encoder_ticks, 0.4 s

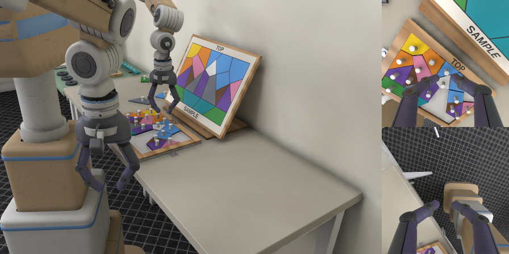R joints 97 60 -123 136 -68 -17 -19, 237 -343 155, 0 0 -100, -100 0 0, 23, tips 0 -20 146, 0 20 146. L joints 73 26 -106 96 -67 -18 -40, 334 203 63, 0 0 -100, 95 -32 0, 23, tips 0 20 146, 0 -20 146. Torso joints 640. Base. Camera 343 -848 528, 7 89 -45, 100 -7 2
3155,2734,646,3594,1278,1858,1832,23,0,-20,146,0,20,146,2882,2342,838,3143,1280,1848,1597,23,0,20,146,0,-20,146,640,0,0,2048

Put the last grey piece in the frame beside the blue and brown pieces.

3155,2734,646,3595,1278,1858,1832,23,0,-20,146,0,20,146,2916,2515,816,3283,1288,1840,1429,23,0,20,146,0,-20,146,640,0,0,2048
